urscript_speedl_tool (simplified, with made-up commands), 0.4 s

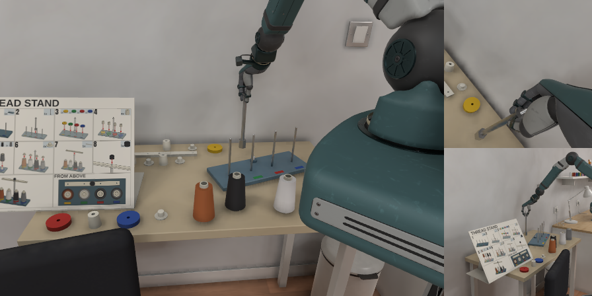R 89 311 1018, 0 100 1, -27 0 96, 4, tips 16 39 123, 23 60 125, 7 57 125. Base. Camera 1309, 1 44 90, 100 -3 0

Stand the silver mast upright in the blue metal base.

speedl(in_tool([-0.017, -0.154, -0.061, -0.02, -0.01, 0.02]), a=5)
rq_move(255)
set_thumb([0.000, 0.000, 0.000])
set_index([0.000, 0.000, 0.000])
set_middle([0.000, 0.000, 0.000])
set_base([0.000, 0.000, 0.000])
